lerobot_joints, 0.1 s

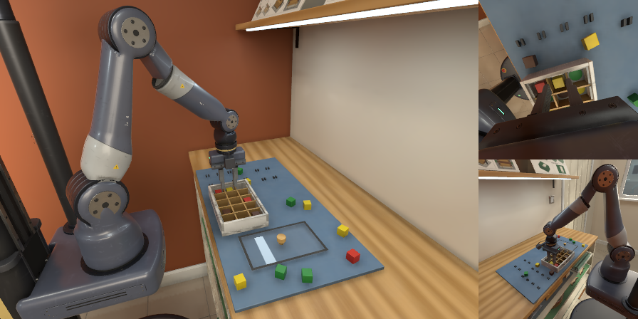R joints -25 28 102 0 49 -65, 407 160 63, 0 0 -100, 100 -1 0, 31. Torso joints 498. Base. Camera 250 -600 509, 23 88 -42, 96 -27 -5
{"j1.pos": -24.5, "j2.pos": 28.1, "j3.pos": 102.3, "j4.pos": 0.4, "j5.pos": 49.5, "j6.pos": -65.3, "grip.pos": 28, "t1.pos": 497.9, "forward.pos": 0.0, "left.pos": 0.0, "turn_left.pos": 0.0}

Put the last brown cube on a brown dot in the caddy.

{"j1.pos": -27.0, "j2.pos": 25.8, "j3.pos": 102.5, "j4.pos": 0.1, "j5.pos": 51.2, "j6.pos": -61.3, "grip.pos": 28, "t1.pos": 497.9, "forward.pos": 0.0, "left.pos": 0.0, "turn_left.pos": 0.0}
